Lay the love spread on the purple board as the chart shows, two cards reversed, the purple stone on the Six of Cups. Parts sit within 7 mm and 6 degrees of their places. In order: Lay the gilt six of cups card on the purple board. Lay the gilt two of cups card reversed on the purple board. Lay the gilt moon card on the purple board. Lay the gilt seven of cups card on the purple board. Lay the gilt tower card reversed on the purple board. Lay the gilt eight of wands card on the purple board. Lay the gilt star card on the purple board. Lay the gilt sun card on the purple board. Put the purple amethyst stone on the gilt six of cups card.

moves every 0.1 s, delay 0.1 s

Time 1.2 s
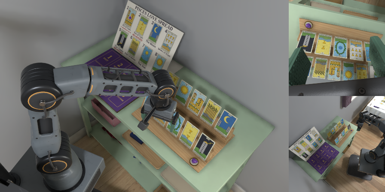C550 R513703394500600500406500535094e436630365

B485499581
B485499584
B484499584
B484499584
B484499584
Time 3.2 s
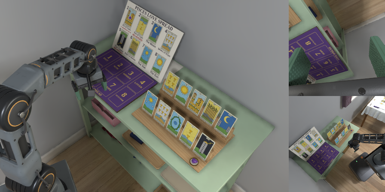C550 R450703426500600500411500454094e419630351

B550502554
B555503561
R499500500 B557503561
B552503555
B542502544
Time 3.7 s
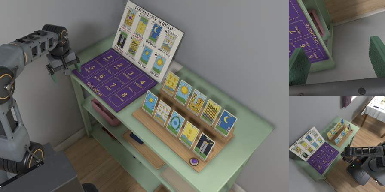C550 R415704454500600500422500438094e397630375

R501499499 B527501528
B512501510
R503499499
hold
hold
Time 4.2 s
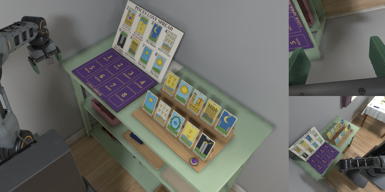C550 R401703462500600500426500432094e391630381

hold
hold
B500500500
B500500498
B502500494
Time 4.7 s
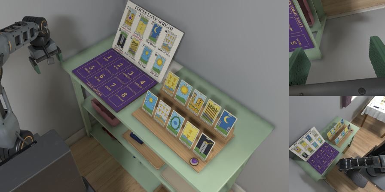C550 R401703462500600500426500432094e391630381

B503500486
B505500478
B507500470
R501500500 B509500464
B510500457
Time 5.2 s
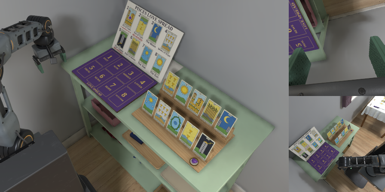C550 R406703463500600500423500437094e391630382

B511499452
B513499446
B514499441
B515499436
B516499430
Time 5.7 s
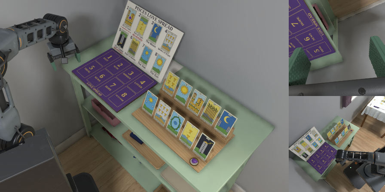C550 R423703465500600500411500454094e392630390

R501500500 B518499426
B519499422
B519498418
B519498415
B520498414
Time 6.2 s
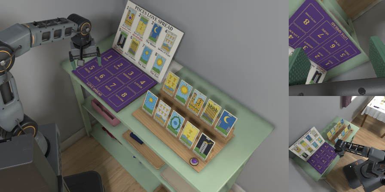C550 R447703462500600500402500480094e396630399

B521498415
B521498413
B521498413
B521498414
B520498415
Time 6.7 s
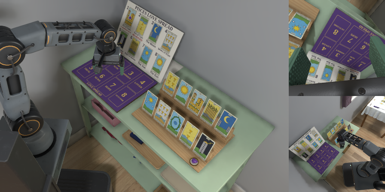C550 R471703451500600500401500512094e403630407

B520498417
B520498418
B519498421
B517498425
B517498429
